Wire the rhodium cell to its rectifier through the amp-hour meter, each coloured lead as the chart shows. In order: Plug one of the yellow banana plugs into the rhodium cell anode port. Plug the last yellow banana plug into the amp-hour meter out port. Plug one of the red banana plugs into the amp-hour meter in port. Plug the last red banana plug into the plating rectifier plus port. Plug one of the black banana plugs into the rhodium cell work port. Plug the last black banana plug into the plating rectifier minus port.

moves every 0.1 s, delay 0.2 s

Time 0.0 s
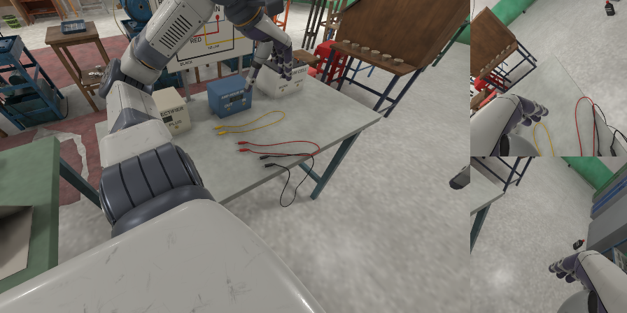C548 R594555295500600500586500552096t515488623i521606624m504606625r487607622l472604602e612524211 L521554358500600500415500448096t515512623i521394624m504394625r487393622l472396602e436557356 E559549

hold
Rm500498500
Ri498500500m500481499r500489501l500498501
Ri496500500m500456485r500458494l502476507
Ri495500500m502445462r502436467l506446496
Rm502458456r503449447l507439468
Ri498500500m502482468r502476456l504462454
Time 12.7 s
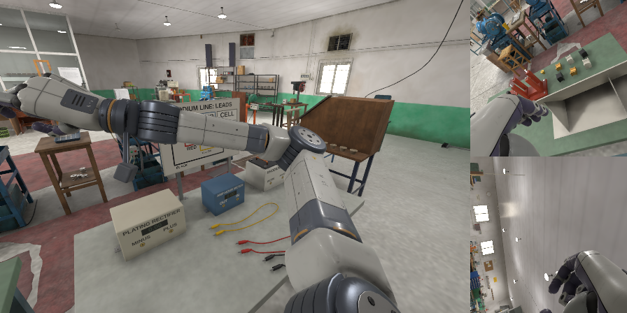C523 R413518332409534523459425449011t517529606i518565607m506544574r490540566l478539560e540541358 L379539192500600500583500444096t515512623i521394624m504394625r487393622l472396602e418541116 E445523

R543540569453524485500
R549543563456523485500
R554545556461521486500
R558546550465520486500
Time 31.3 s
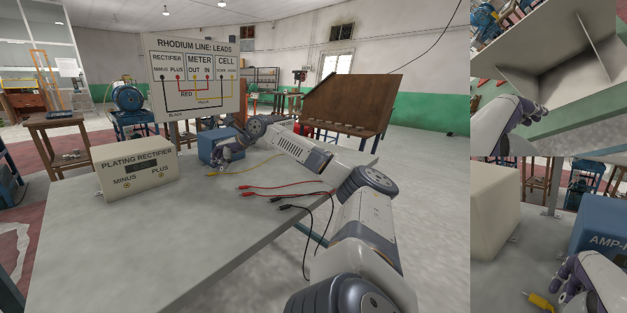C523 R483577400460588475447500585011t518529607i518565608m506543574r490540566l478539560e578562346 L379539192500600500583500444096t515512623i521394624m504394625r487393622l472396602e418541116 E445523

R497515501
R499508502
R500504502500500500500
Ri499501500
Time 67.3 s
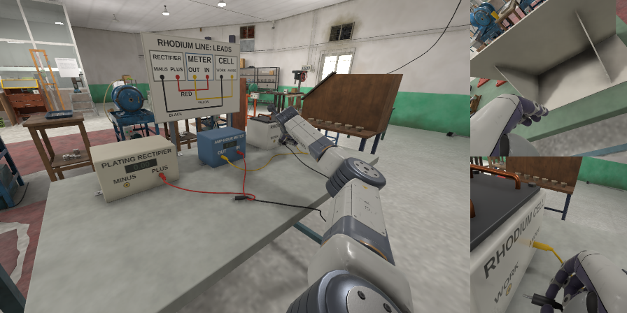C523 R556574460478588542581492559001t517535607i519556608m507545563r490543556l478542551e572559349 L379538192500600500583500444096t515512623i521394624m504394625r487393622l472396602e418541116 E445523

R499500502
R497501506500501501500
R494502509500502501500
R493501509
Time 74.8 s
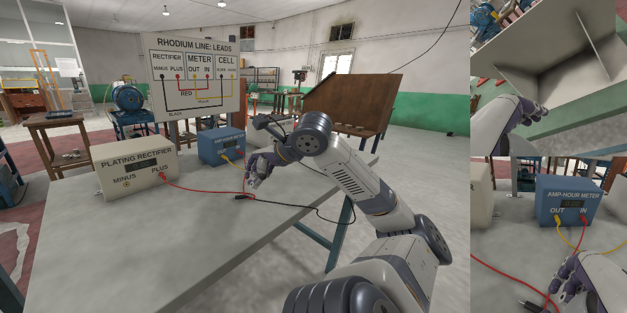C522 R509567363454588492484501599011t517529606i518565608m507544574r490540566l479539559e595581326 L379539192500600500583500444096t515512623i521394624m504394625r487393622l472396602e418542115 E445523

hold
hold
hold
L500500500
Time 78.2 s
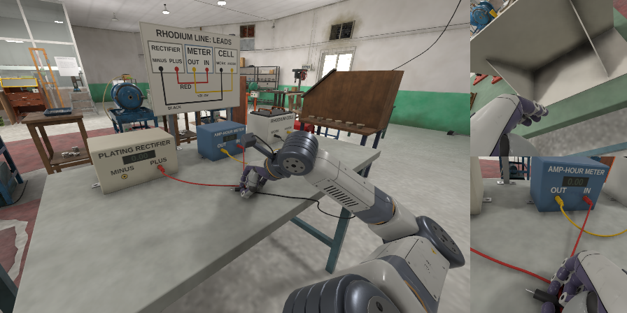C523 R505576364453588497492499600000t518537604i519561607m507544572r490540564l479539558e597581324 L379539192500600500583500444096t515512623i521394624m504394625r487393622l472396602e418542115 E445523

R480469494496512502500t500501500i500498500m500500497r500500497l500500498e473474539
R465468490494517502500m500500497r500500497l500500498
R453472487493519503500m500500497l500500498
R443478484492519503500t501503499i501496498m500500497r500501498l500501498
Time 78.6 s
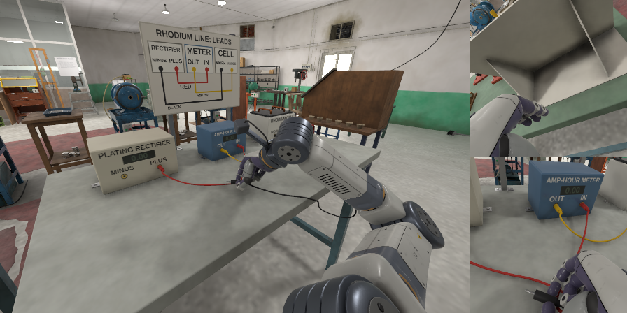C523 R501568363452587498500502600000t518537605i518560606m507544568r491540561l479540555e591574333 L379539192500600500583500444096t515512623i521394624m504394625r487393622l472396602e418541116 E445523

R439485484492519503500t501505499i501495498m500500497r499501498l500501498
R436491486492520503500t501505498i501494497m500501498
R435496488493520503500t501506497i501494497m500501498r499501499l500501499
R435501489493520503500r500501499l500501499e427458512
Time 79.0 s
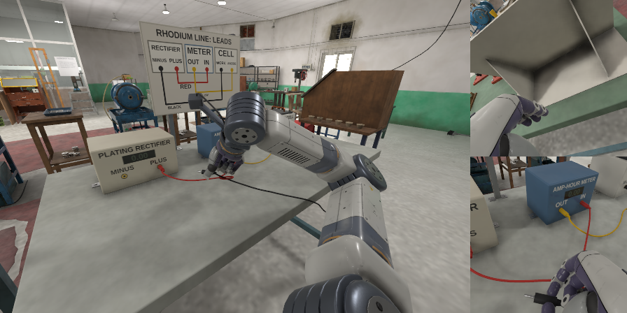C523 R480559357448586502526513596000t518537605i518559607m507544565r490541558l479541552e569554351 L379539192500600500583500444096t515512623i521394624m504394625r487393622l472396602e418541116 E445523

R435505491492519503500t501506497e433455501
R437509496493520503500r500501499e439456493
R441513501493520503500r500502499e441469491
R451516507493520503500e449486493
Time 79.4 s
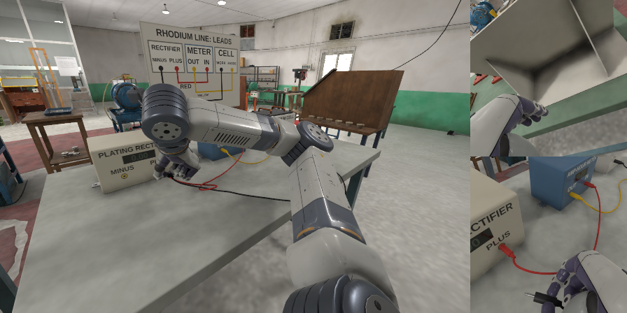C523 R454558353447584508550524583000t518537605i518559607m507545563r490542557l478542551e539536357 L379539192500600500583500444096t515512623i521394624m504394625r487393622l472396602e418541115 E445523

R462517510493519503500e459498496
R474515512494516503500e472502498
R484511510495512503500
R493506506497507502500
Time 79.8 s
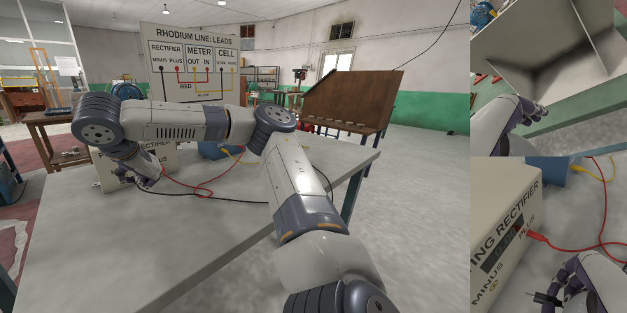C523 R434564355447584514570533564000t518537605i518559607m507545563r490543556l478542551e518528354 L379538192500600500583500444096t515512623i521394624m504394625r487393622l472396602e418541116 E445523

Rt500504499i501496499
R500500500t500501499i500498499
Rm500500501r500499501l500500501
Rm500500502
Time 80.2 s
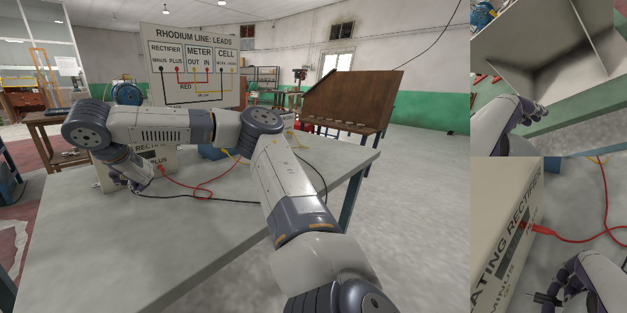C523 R429568357447583516575538554000t518537605i518559607m507545563r490543556l478542551e514529353 L379539192500600500583500444096t515512623i521394624m504394625r487393622l472396602e418541115 E445523

Rt500503499r500499502l501499501
hold
R499500501500501500500
R495499504499504499500
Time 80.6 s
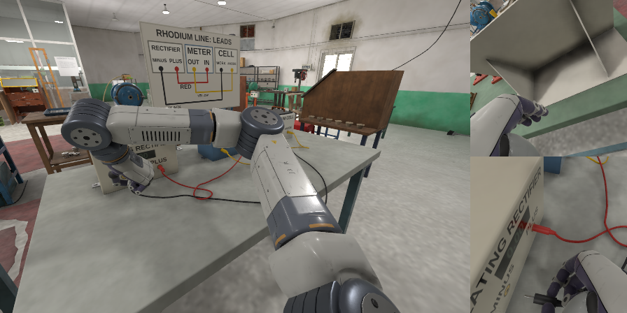C523 R429568357447583516575538554001t517536605i518559607m507545564r490542557l478542552e514529353 L379539192500600500583500444096t515512623i521394624m504394625r487393622l472396602e418541115 E445523

R490499507498508498500e481514501
R490499508498507499500e479522503
R493502508499504499500m500499501e488514502
R496500506t501502499e496500499
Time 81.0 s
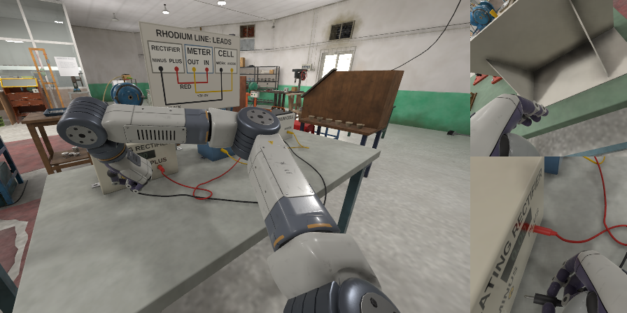C522 R427567359449584518578537550000t517537606i518559607m507545565r490542558l479541552e510531353 L379539192500600500583500444096t515512623i521394624m504394625r487393622l472396602e418541116 E445523

R497499504e499493497
R497500503e500493497
R497500504e500493497
R498500503e500495498
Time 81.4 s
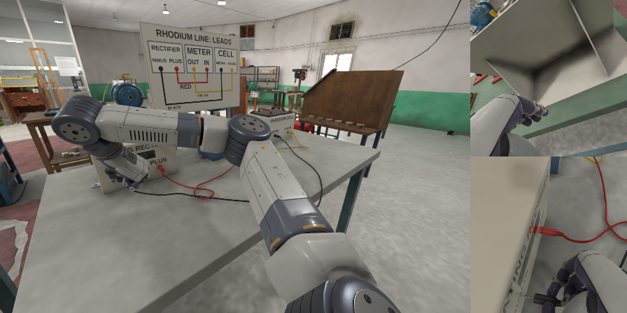C523 R425567361450585519580537547000t517537606i518559607m507544565r490542558l479541552e507533353 L379539192500600500583500444096t515512623i521394624m504394625r487393622l472396602e418541116 E445523

hold
Rt501503499i501497499
Rt501504499i501496499m500501499r500501499
Rt501505498i501495498m500501498l500501499
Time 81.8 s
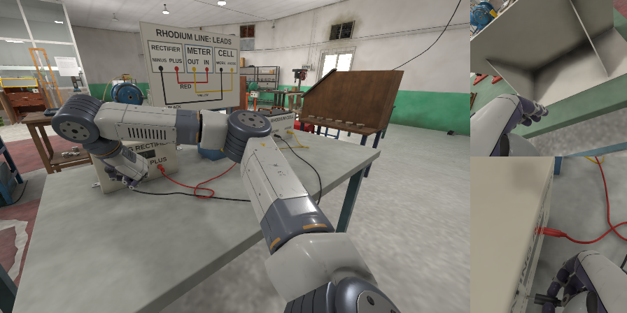C522 R425567362450585519580537547000t517537606i518559607m507544565r490542558l479541552e507531353 L379538192500600500583500444096t515512623i521394624m504394625r487393622l472396602e418541116 E445523

R499500501t502508496i501492496
R498501502t502514492i502487493m499500500l500500501
R497501504t504519488i504482489l500499500e499495498
R495501506m500500499l500500499e498491496
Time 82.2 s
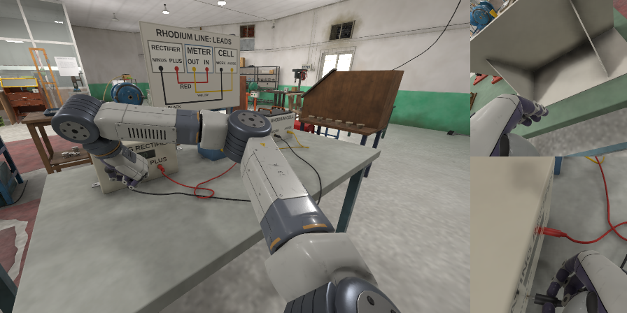C522 R425567362450584519580537547000t517537606i518559607m507545564r490543557l478542552e507531353 L379538192500600500583500444096t515512623i521394624m504394625r487393622l472396602e418541116 E445523

R495500508i504482488r499500499e498494497
R494501509t503519488e497498498
R494501510
R494501510
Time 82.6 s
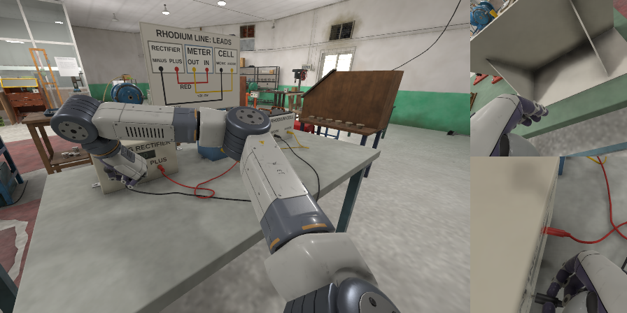C522 R423567364450585519580537547000t517538605i518559607m506545563r490543557l478541551e506529352 L379539192500600500583500444096t515512623i521394624m504394625r487393622l472396602e418541116 E445523

R495502509
hold
R497501505
hold
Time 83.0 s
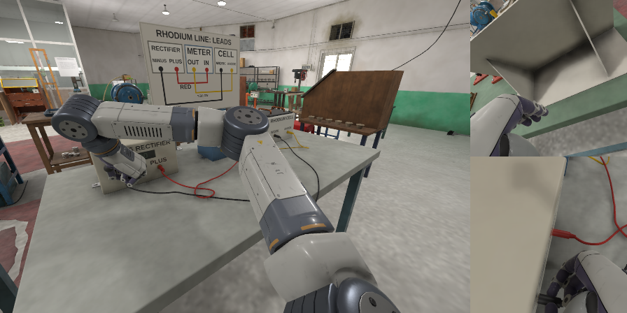C522 R422567365450585519580537547000t514538605i518559608m507545563r489543556l478542551e505529351 L379539192500600500583500444096t515512623i521394624m504394625r487393622l472396602e418541116 E445523

hold
R500501503
R502500500
R503500499
R503500498
hold
